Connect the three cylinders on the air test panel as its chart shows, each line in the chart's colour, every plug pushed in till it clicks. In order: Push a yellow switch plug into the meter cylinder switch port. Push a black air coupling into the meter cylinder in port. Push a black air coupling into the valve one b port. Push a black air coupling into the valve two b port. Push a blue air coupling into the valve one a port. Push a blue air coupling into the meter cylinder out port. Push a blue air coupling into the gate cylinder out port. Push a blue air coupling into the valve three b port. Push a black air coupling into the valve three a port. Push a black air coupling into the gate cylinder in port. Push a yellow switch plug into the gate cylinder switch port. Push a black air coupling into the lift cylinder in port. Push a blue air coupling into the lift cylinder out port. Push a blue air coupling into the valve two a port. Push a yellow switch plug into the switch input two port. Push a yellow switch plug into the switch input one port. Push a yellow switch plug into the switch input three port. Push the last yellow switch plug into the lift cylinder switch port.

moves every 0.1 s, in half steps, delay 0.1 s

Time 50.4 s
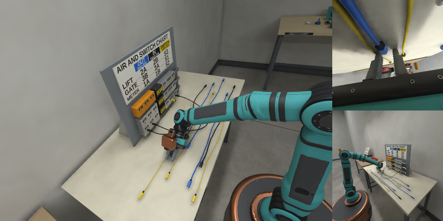C541 R481685362458565437583499444026

R500498500
R508498509
R516498520
R522498529
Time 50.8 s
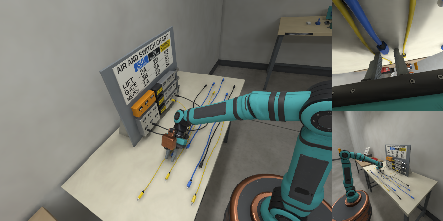C541 R481685363458565437583500444026

R523498530
R523500530
R522498529
R515498519
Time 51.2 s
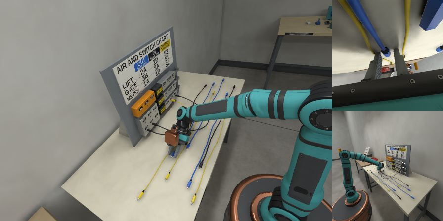C541 R485685369458565437583500444026

hold
hold
R502498499502500499474
hold
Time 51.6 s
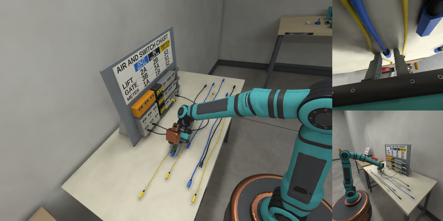C541 R486685370458565437583500444026

hold
hold
R502494499
R500474500
R498450501501506502500
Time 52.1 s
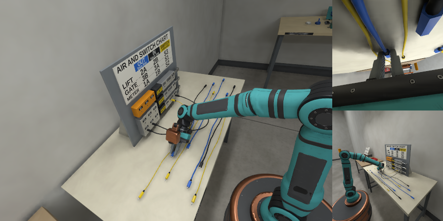C541 R487685371458566437583499444013

R491428508501520502500
R484420519500538500500
R475432526500550500500
R470450533500558503500
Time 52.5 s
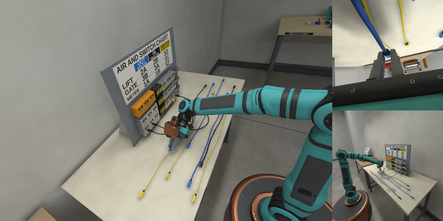C541 R484673373449566445573499432013

R469466534500560503500
R472470537502562501500
R474470535502562501500
R476468537502562501500
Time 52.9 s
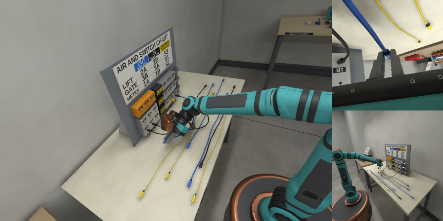C541 R479666380432566467543499410013

R477468536502562501500
R476470537502562501500
R478470536502564500500
R480472536502562500500
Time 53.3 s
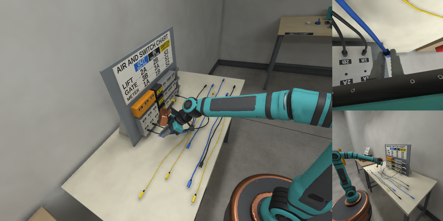C541 R474661387425566496505499400013

R482472534502556500500
R485474530502550500500
R481478530500546502500
R464482537501542502500
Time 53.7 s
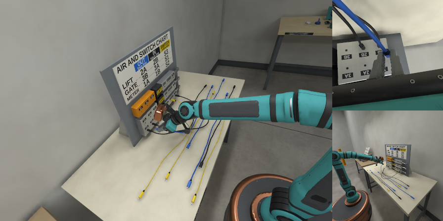C541 R471656393428566522470500405013

R448490546503536501500
R438500544502524499500
R444504537501514502500
R464502522
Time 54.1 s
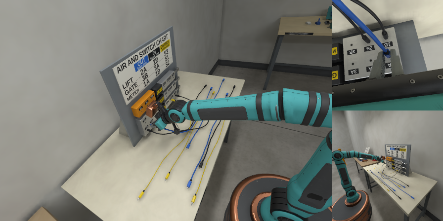C541 R461655401434566537451500413013

hold
hold
hold
hold
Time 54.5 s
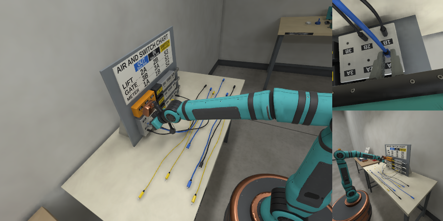C541 R458656403434565538450500413013

hold
R498498501
R495498503
R491498505
R491498505
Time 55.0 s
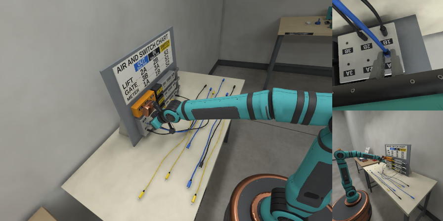C541 R457656404434565538450500413013

R491498505
R491498505
R490498506
R490498506
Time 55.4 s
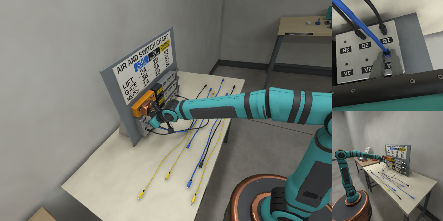C541 R455656405434565538450500413013

R488498507
R486498508500500500500
R486498508
hold
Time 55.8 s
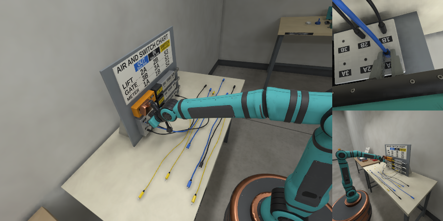C541 R454656406435566537450500413013

R502498499501500502500
hold
hold
hold
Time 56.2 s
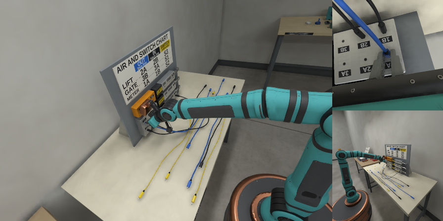C541 R454656406435566537450500413013

hold
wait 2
R502498499501500502515
R502498499501500502508
R505496497
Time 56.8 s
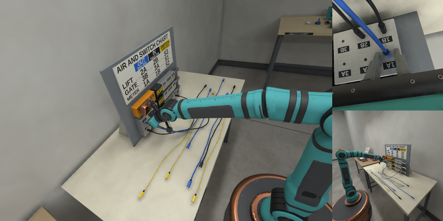C541 R454656406434566537450500413027

R517480490
R538464483
R568446486500508500500
R592444503500518500500
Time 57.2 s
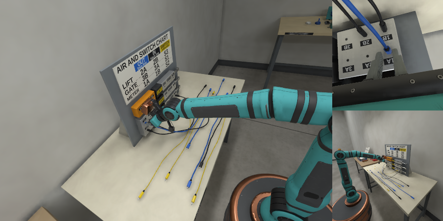C541 R458652404434565538450500413021

R603462541500532500500
R604488578499542498500
R600508603500550497500
R599514610502552499500
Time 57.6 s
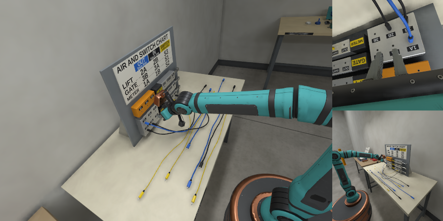C541 R477646412443566550433499425021

R599516610501552499500
R601514609501552498500
R601516609501554498500
R601514610501554498500
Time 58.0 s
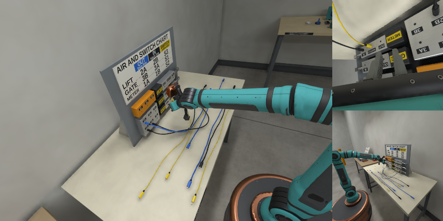C541 R495649433463566565413499451021

R602516608501554498500
R603514607501554498500
R601516605503554499500
R601514607502554498500
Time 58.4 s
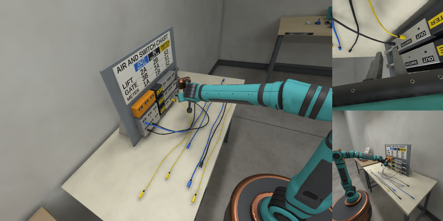C541 R513653453486566574402499482021

R601514605502554498500
R603514604500554498500
R601514603500554498500
R600516601502552498500
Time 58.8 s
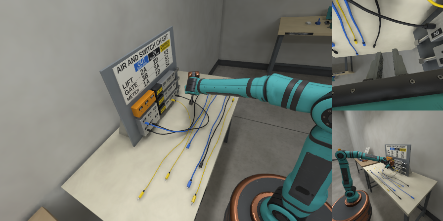C541 R532656472512566574401500516021

R600516598502552498500
R595514591502550499500
R581510578502542499500
R561508559502532499500
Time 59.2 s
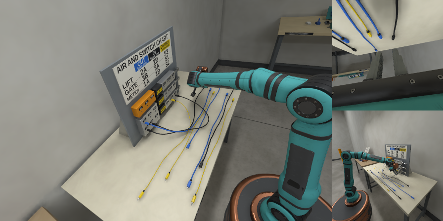C541 R550659490534566567411499546021

R535504533501520497500
R515500512
hold
hold
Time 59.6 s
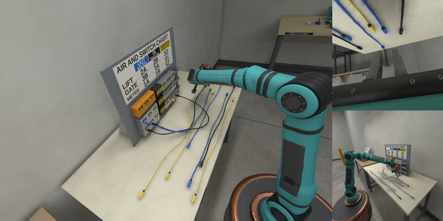C541 R556660496542566562417500556021

hold
R512512511500494500500
R525530526500488500500
R540552543500482500500
R546564551501478502500
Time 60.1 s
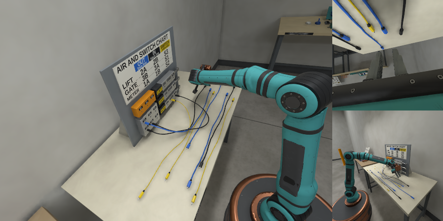C541 R558662499541566564415500553021

R546568554501480502500
R540564549501486502500
R525556537500492500500
R515544522
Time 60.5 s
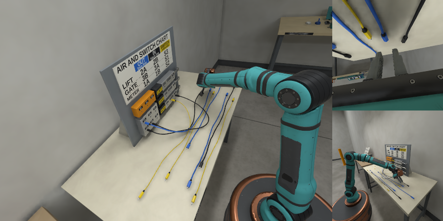C541 R566675509532566568410500543021

R506532508
R503526503
R503522501
R503518501
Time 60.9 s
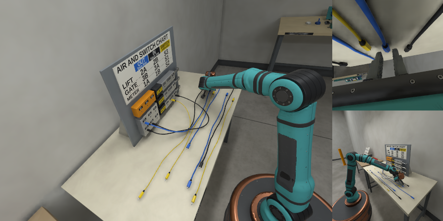C541 R567682512531566568409500542021

R503510501
hold
hold
R501498497500500500478
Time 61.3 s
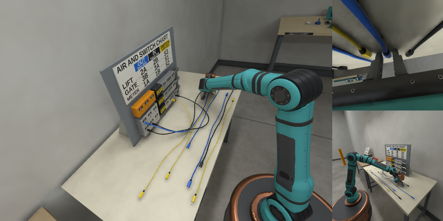C541 R568685512531566568409500542021

hold
hold
hold
R501492497
R498472496
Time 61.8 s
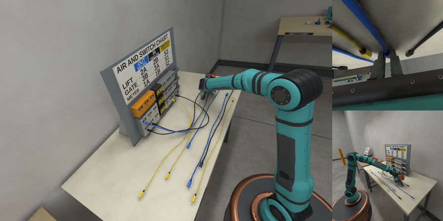C541 R568685512531566568409500542012

R491446491500494500500
R470428472500480500500
R444426448501462502500
R420442429501448502500
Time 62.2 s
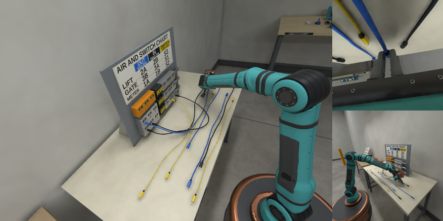C541 R564676509526566570406500535012

R406460419501442502500
R400476414500438500500
R400480415500436502500
R405480415500440502500
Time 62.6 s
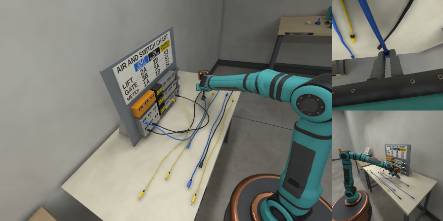C541 R547669495499566575400501499012

R413482420500444502500
R417484424500448502500
R425486430500450502500
R428488433499454502500
